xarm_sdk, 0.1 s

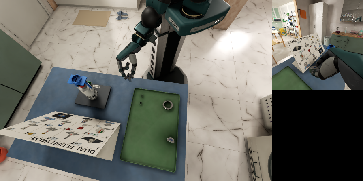R 283 -473 1113, 61 -21 -77, -33 -94 0, 3, tips 15 34 125, 16 59 126, 6 44 69. Base. Camera 562 -524 1582, -39 10 -91, 41 91 -7
arm.set_servo_cartesian([283.0, -473.4, 1113.2, -179.8, -40.0, -19.4])
arm.set_gripper_position(23)
arm.move_thumb(15.0, 33.9, 124.6)
arm.move_index(16.0, 59.2, 125.7)
arm.move_middle(6.3, 43.7, 68.8)
base.move(0.0, 0.0, 0.0)

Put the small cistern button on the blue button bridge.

arm.set_servo_cartesian([254.1, -522.1, 1112.7, -180.6, -40.0, -23.1])
arm.set_gripper_position(0)
arm.move_thumb(17.0, 38.9, 123.6)
arm.move_index(16.0, 56.2, 124.7)
arm.move_middle(6.3, 43.7, 67.8)
